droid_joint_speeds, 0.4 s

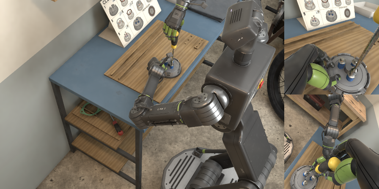R joints 105 65 -100 109 125 -67 -53, 403 -209 273, 1 0 -100, -1 100 0, 25, tips 15 26 124, 21 67 125, 4 66 126, -13 62 121, -27 64 109. L joints 52 11 -84 85 -146 35 -101, 442 -182 56, -21 -61 -76, -94 33 -1, 10, tips 19 -28 124, 17 -63 125, 7 -44 73, -10 -41 65, -21 -39 59. Torso joints 466. Base. Camera -167 980 1434, 34 -53 -78, -84 -55 1

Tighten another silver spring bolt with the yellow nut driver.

[0.07, 0.14, -0.05, 0.23, -0.29, 0.26, 0.64, 0.92, 0.005, 0.050, -0.023, -0.001, -0.030, -0.008, 0.001, -0.021, -0.006, 0.000, -0.005, 0.000, 0.000, -0.004, 0.000, 0.00, 0.00, 0.00, 0.00, 0.00, 0.00, 0.00, 0.86, 0.000, 0.000, 0.000, 0.000, 0.000, 0.000, 0.000, 0.000, 0.000, 0.000, 0.000, 0.000, 0.000, 0.000, 0.000, 0.000, 0.000, 0.000, 0.000]
